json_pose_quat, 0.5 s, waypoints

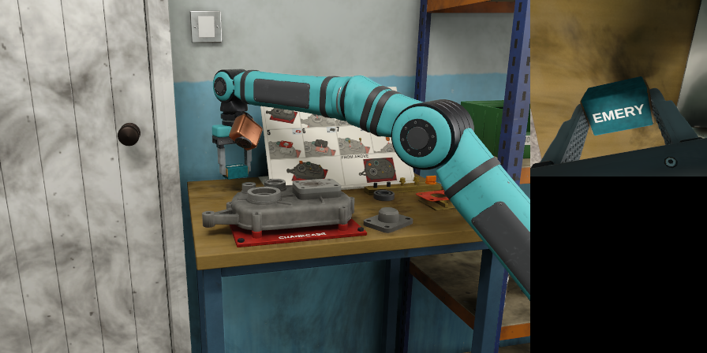R 1006 182 65, 0 0 -100, -15 -99 0, 63. Camera -39 819 360, 79 -56 -25, -58 -81 -2
{"arm": {"position": [1.006, 0.182, 0.065], "rotation": [0.002, -0.997, 0.074, -0.002], "gripper": 0.063}}

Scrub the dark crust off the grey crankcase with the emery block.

{"arm": {"position": [0.928, 0.190, 0.176], "rotation": [0.001, -0.992, 0.125, -0.001], "gripper": 0.053}}
